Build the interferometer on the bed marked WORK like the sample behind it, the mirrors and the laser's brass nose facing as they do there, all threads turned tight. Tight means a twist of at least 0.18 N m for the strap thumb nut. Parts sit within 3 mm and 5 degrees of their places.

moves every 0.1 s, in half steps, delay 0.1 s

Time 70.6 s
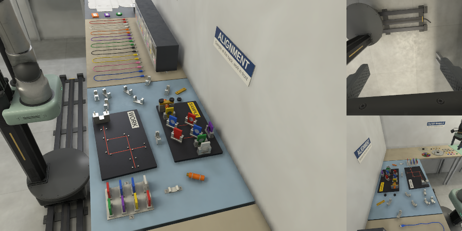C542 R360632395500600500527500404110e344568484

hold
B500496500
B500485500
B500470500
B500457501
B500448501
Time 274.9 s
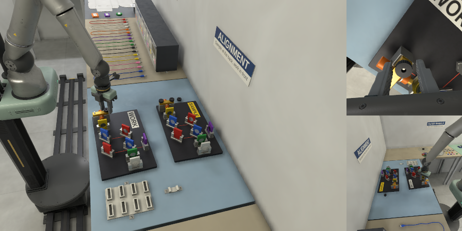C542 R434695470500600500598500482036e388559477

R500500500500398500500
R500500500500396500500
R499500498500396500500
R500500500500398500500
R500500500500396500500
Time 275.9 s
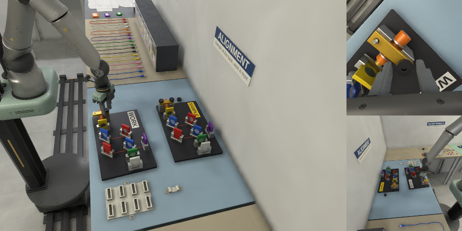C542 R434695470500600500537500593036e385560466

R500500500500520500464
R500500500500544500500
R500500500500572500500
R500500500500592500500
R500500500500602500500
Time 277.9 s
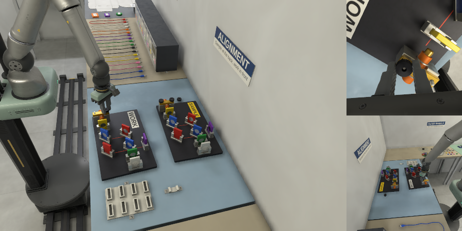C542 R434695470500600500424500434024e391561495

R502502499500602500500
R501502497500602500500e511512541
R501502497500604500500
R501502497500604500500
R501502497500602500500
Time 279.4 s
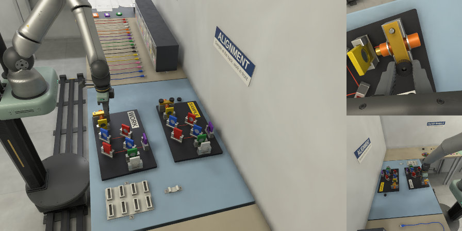C542 R434696470501600500483500599036e397571519

R499500498500434500500e496490480
R500500500500408500500
R498500501500398500500
R500498500500398500500
R500498500500398500500
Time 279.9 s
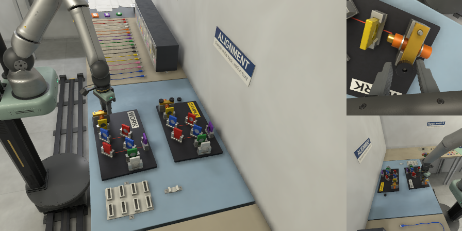C542 R434695470500600500411500545036e395566510

R500500500500396500500
R500500500500396500500
R500500500500398500500
R500500500500398500500
R498500501500398500500
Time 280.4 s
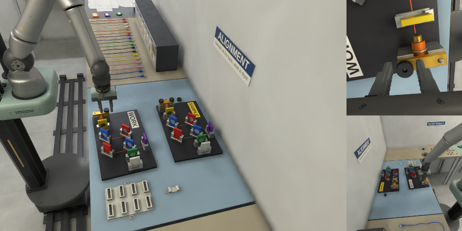C542 R434696470500600500409500458036e392562499

R500500500500398500500
R500500500500396500500
R500498500500396500500
R500500500500398500500
R500500500500398500500
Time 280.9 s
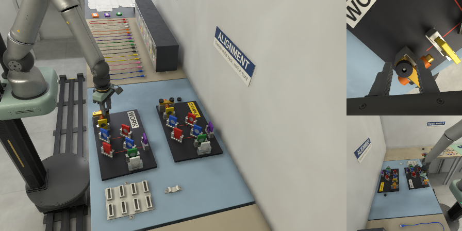C542 R434695470500600500496500400036e390560490

R500500500500398500500
R500500500500398500500
R500500500500396500500
R500500500500396500500
R500500500500398500500
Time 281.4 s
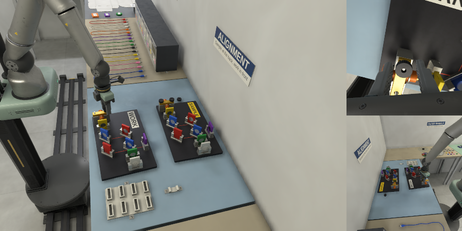C542 R434695470500600500582500443036e389559481

R500500500500398500500
R499500498500398500500
R500500500500398500500
R500500500500398500500e495500478
R500500500500398500500
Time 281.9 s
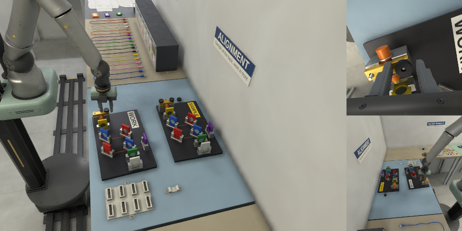C542 R434695470500600499593500538036e387559474

R498500501500396500500
R500500500500396500500
R500500500500406500500
R500500500500442500500
hold
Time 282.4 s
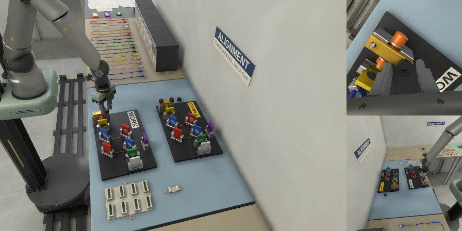C542 R434695470500600499540500592036e386560466

hold
hold
R500500500500520500485
R500500500500542500500
R500498500500570500500
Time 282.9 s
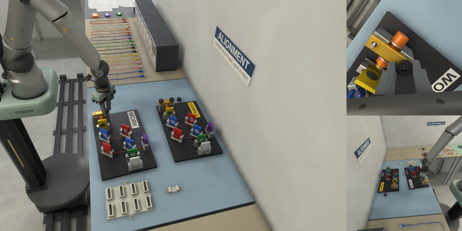C542 R434695470500600499554500584025e386560468

R500498500500592500500
R500498500500600500500
R500498500500602500500
R500498500500604500500
R500498500500602500500
